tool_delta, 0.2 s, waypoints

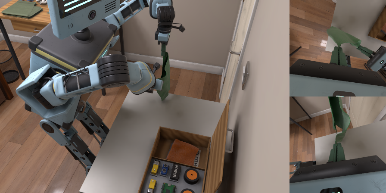R 37 890 1024, 24 71 67, 95 -1 -32, 2. L 82 786 1156, -2 100 -9, -20 -9 -98, 2. Base. Camera 1096, -1 69 73, 100 2 0

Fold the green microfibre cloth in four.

R500500500500500500498 L500501499500500500499 B500500500
